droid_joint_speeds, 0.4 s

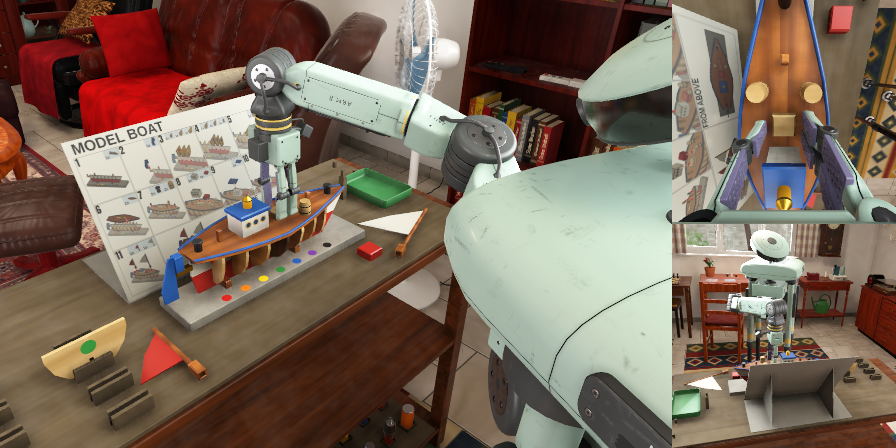R joints 23 112 -85 71 -71 102 117, 792 153 153, 0 0 -100, -91 -41 0, 44. Torso joints 561. Base. Camera -100 396 653, 80 -33 -51, -37 -93 2

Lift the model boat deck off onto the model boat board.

[0.01, -0.02, -0.01, 0.03, -0.01, -0.02, 0.01, 0.63, 0.000, 0.000, 0.000, 0.000]
